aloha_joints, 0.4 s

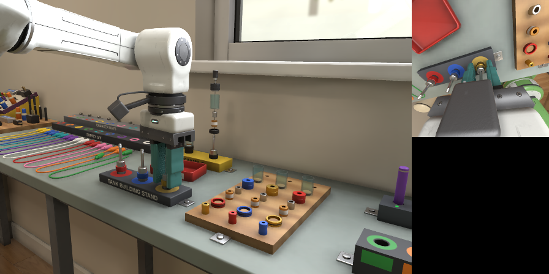R joints -97 54 93 82 -55 -83 15, 656 334 38, 0 0 -100, -6 -100 0, 28. Torso joints 505. Base. Camera 277 -80 246, 74 63 -23, 65 -76 2
[-1.687, 0.940, 1.619, 1.423, -0.951, -1.447, 0.265, 0.30, 0.505, 0.000, 0.000, 0.000]

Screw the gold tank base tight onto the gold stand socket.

[-1.699, 0.822, 1.476, 1.442, -0.818, -1.558, -0.577, 0.30, 0.504, 0.000, 0.000, 0.000]
